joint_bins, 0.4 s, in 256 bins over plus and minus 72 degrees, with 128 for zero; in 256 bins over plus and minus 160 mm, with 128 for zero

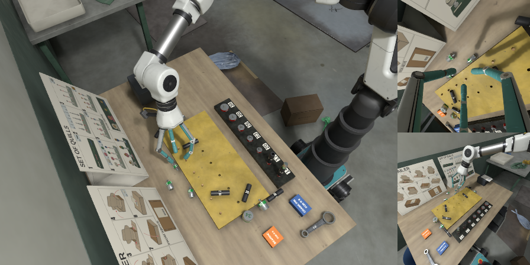R joints 87 54 -108 75 -69 55 -2, 627 -255 96, 15 33 -93, -95 -21 -23, 41, tips 0 -27 199, 23 13 199, -23 14 199. Torso joints 432. Base. Camera 765 130 946, -25 -43 -87, -82 57 -4

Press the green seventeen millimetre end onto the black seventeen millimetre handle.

124 117 125 114 125 130 140 60 128 128 128 128 128 128 128 128 128 128 128 128 128
